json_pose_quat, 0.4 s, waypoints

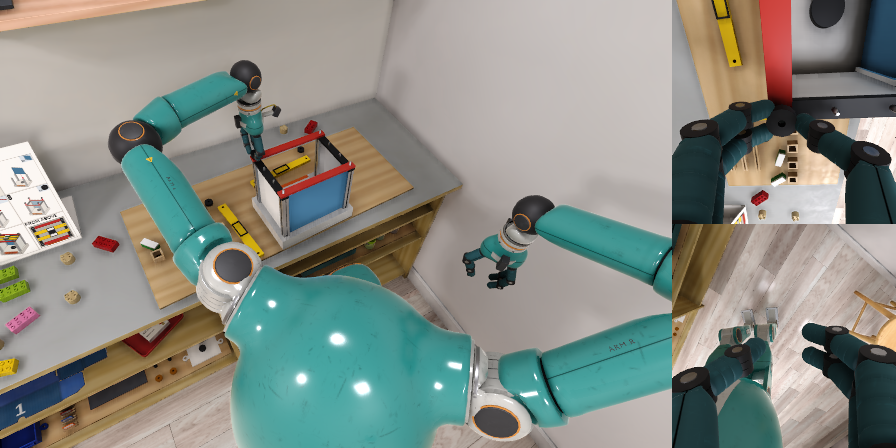R 298 -242 263, 3 1 -100, -6 -100 -1, 31, tips 0 -25 145, 12 23 147, -12 23 147. L 468 416 261, 0 0 -100, -68 -74 0, 16, tips 0 17 144, 12 -16 146, -12 -16 146. Base. Camera -240 -3 1001, 59 13 -79, 32 -94 8
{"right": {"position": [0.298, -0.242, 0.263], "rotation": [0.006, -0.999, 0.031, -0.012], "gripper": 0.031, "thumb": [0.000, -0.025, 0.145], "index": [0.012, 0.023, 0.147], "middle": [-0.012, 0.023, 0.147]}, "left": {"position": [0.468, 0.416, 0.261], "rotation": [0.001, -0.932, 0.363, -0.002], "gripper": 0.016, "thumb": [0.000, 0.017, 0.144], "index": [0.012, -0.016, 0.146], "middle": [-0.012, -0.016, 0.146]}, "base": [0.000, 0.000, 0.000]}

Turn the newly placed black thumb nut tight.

{"right": {"position": [0.298, -0.242, 0.264], "gripper": 0.030, "thumb": [0.000, -0.024, 0.145], "index": [0.012, 0.023, 0.146], "middle": [-0.012, 0.023, 0.146]}, "left": {"position": [0.466, 0.418, 0.260], "rotation": [0.000, -0.681, 0.732, -0.002], "gripper": 0.001, "thumb": [0.000, 0.001, 0.138], "index": [0.012, -0.001, 0.141], "middle": [-0.012, -0.004, 0.141]}}
